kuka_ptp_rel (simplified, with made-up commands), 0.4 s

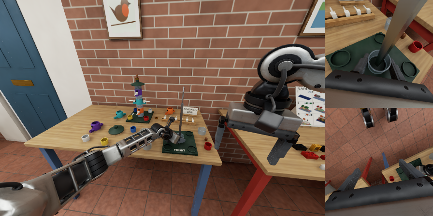R joints 109 28 -87 101 -71 98 -105, 397 -74 275, 0 0 -100, 0 100 0, 110. L joints 46 28 -47 71 -128 40 -4, 659 149 35, 68 -39 -62, -50 -87 0, 55. Torso joints 311. Base. Camera 125 36 497, 83 36 -43, 40 -92 0

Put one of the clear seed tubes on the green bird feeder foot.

L: PTP_REL {A1 -0.09, A2 -0.03, A3 -0.02, A4 -0.11, A5 0.01, A6 -0.34, A7 -0.16}
L: GRIP(78.1)
